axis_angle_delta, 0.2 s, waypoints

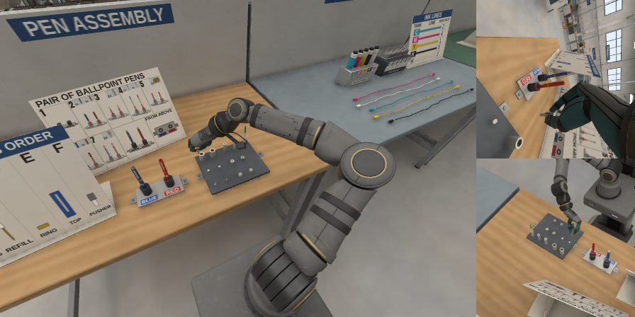R 492 37 139, 47 9 -88, 1 99 10, 1, tips 12 30 104, 13 50 105, 5 37 59. Base. Camera 10 124 614, 60 -29 -74, -44 -90 0

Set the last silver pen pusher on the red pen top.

position: 0.2 6.2 2.5; rotation: 0.73 -0.60 0.32 0.3; gripper: 0.0; thumb: 0.0 0.2 0.0; index: 0.0 -0.1 -0.1; middle: 0.0 0.0 0.0
base: 0.0 0.0 0.0
